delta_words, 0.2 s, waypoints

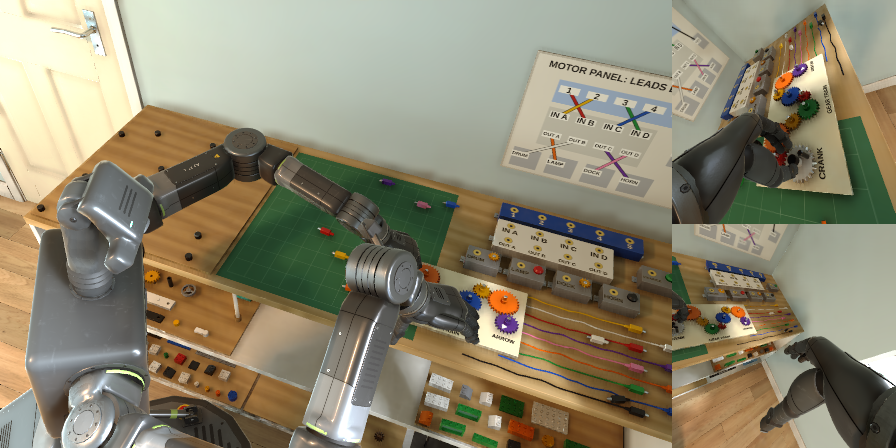R 176 733 478, 0 100 0, 96 0 27, 96, tips 15 -12 123, 21 106 124, 4 106 125, -13 107 122, -28 104 102. L 187 996 798, 2 100 0, -100 2 -7, 23, tips 16 -26 125, 24 -64 125, 6 -65 125, -10 -40 66, -21 -39 59. Base. Camera 1058, 3 72 69, 100 -4 0

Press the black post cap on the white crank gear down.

R right 1 down 1 L left 4 down 13 near 1 tipleft 1 close 3t499497499i500500500m500500500r500500499l500500500 B500500500
